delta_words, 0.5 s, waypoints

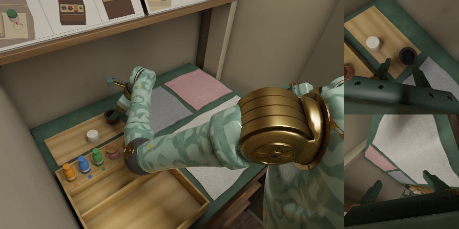R 392 524 600, -58 70 42, 5 54 -84, 110. L -189 610 651, -53 84 14, 27 1 96, 58. Base. Camera 1495, 3 69 72, 100 -4 0

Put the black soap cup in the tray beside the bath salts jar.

R right 0 tipaway 0 L left 8 up 4 away 22 tipaway 1 cw 5 tipleft 1 B500500500
